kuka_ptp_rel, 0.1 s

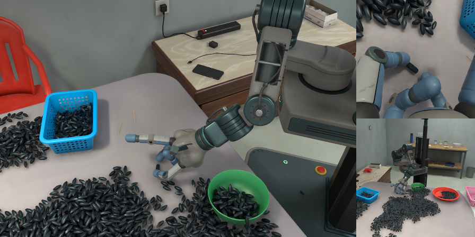R joints 8 -99 54 104 45 8 155, 458 385 720, 70 15 -70, 22 -98 1, 34, tips 0 -26 157, 124 0 138, 0 26 158, 23 0 98. Torso joints 494. Camera 207 971 1488, 23 -69 -68, -95 -32 0

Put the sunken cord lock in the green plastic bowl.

PTP_REL {A1 0.01, A2 0.03, A3 0.10, A4 -0.03, A5 -0.02, A6 -0.08, A7 0.03}
GRIP(33.8)
